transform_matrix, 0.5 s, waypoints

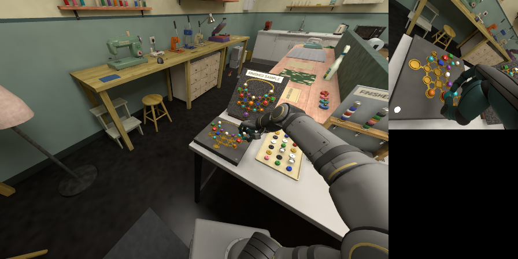R 458 10 117, 0 0 -100, 88 47 0, 5, tips 15 26 91, 16 49 92, 6 38 53. Base. Head 8 42. Camera 39 170 528, 73 10 -68, 14 -99 0
matrix: -0.469 0.883 0.005 0.458 0.883 0.469 -0.001 0.010 -0.003 0.004 -1.000 0.117; gripper: 0.005; thumb: 0.015 0.026 0.091; index: 0.016 0.049 0.092; middle: 0.006 0.038 0.053
base: 0.000 0.000 0.000
head: 0.140 0.731

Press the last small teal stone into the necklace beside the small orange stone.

matrix: -0.470 0.883 0.005 0.469 0.883 0.470 -0.001 0.031 -0.003 0.004 -1.000 0.098; gripper: 0.000; thumb: 0.016 0.035 0.087; index: 0.017 0.040 0.088
